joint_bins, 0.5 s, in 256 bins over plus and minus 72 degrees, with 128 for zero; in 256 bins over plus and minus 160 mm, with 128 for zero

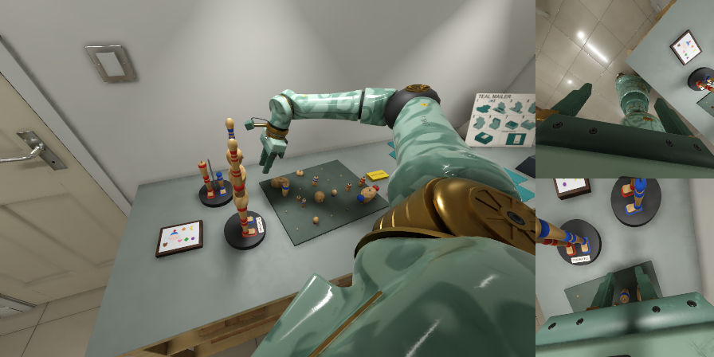R joints 110 74 -111 95 -98 79 -66, 493 -410 154, 15 26 -95, 87 -49 0, 36. L joints 144 43 -110 108 162 -114 97, 417 200 380, 0 0 -100, 0 -100 0, 110. Torso joints 309. Base. Head -46 42. Camera 136 -60 551, 52 -53 -67, -72 -70 0

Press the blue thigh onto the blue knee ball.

123 145 125 134 122 125 119 83 128 128 128 128 128 128 128 255 128 128 128 128 128 128
